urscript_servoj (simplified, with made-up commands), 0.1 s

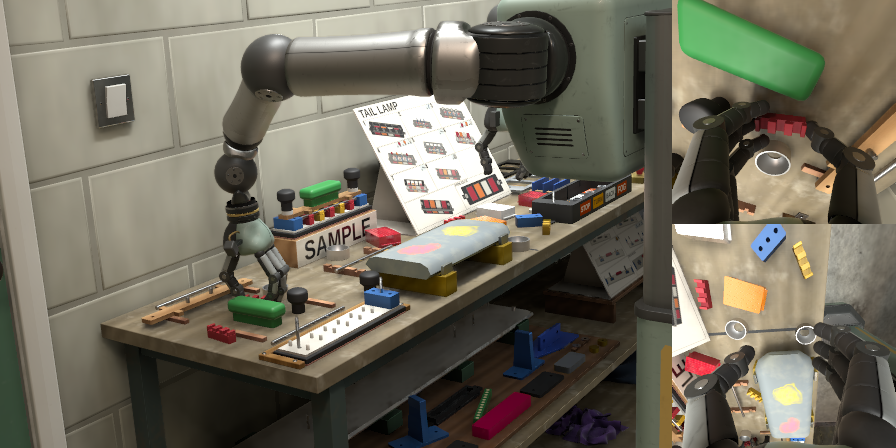R joints 129 74 -132 122 -81 6 -46, 412 -402 160, 1 0 -100, -100 0 -1, 68, tips 0 -44 145, 23 42 146, 0 42 147, -23 42 147. L joints 94 20 -124 67 -62 20 -22, 616 188 23, -8 -4 -100, 95 32 -8, 53, tips 0 32 144, 23 -25 145, 0 -38 147, -23 -24 145. Torso joints 787. Base. Camera -563 1442 585, 60 -76 -25, -79 -60 -6
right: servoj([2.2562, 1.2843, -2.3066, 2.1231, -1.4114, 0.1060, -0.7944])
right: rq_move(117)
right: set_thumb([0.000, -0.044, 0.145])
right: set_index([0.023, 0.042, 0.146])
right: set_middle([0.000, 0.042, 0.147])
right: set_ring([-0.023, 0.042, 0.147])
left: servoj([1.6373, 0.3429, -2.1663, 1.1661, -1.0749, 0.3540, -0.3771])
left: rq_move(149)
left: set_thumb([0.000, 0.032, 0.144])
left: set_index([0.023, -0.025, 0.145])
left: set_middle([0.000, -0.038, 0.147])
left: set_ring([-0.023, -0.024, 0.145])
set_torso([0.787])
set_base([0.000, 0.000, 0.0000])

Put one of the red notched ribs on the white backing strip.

right: servoj([2.2569, 1.2853, -2.3065, 2.1241, -1.4120, 0.1058, -0.7940])
right: set_index([0.023, 0.041, 0.146])
left: servoj([1.6754, 0.3633, -2.1509, 1.2111, -1.1037, 0.3549, -0.3660])
left: rq_move(178)
left: set_thumb([0.000, 0.019, 0.142])
left: set_index([0.023, -0.022, 0.145])
left: set_middle([0.000, -0.019, 0.144])
left: set_ring([-0.023, -0.021, 0.145])
set_base([0.000, 0.000, 0.0001])
